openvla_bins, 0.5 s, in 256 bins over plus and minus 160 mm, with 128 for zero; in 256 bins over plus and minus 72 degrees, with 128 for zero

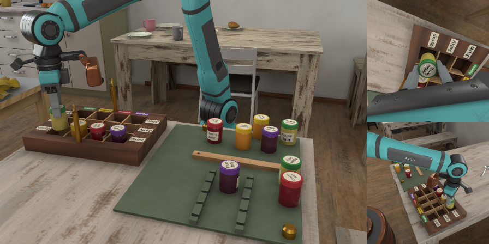R -353 -35 943, 1 91 42, -26 -41 88, 43. Camera 467, -1 -91 -42

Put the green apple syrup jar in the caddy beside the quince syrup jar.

128 154 139 128 128 128 90
